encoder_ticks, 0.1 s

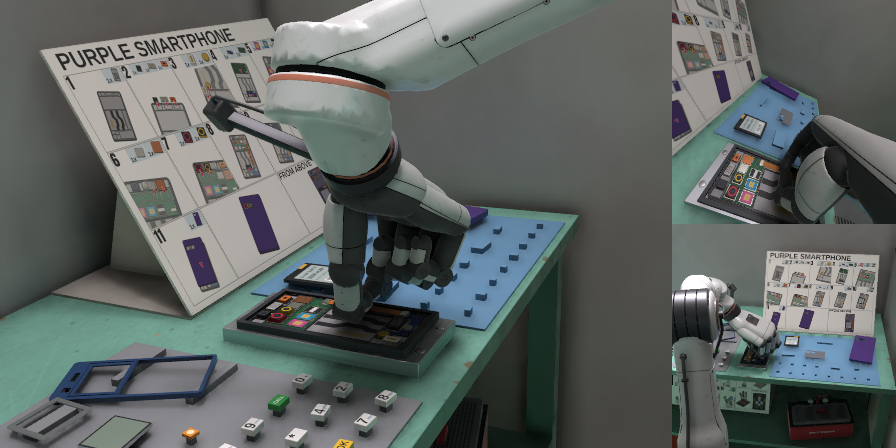R joints -17 15 99 -67 92 102, 614 12 778, 19 -4 -98, -10 -99 2, 0, tips 23 58 152, 27 72 155, 9 64 89, -14 61 79, -31 59 73. Torso joints 238. Base. Camera 281 654 1098, 47 -83 -30, -88 -47 -5
1852,2222,3171,1282,3096,3211,0,23,58,152,27,72,155,9,64,89,-14,61,79,-31,59,73,238,0,0,2048

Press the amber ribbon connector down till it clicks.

1853,2213,3162,1277,3115,3191,0,27,77,143,31,54,144,9,63,89,-14,61,79,-31,59,73,238,0,0,2048
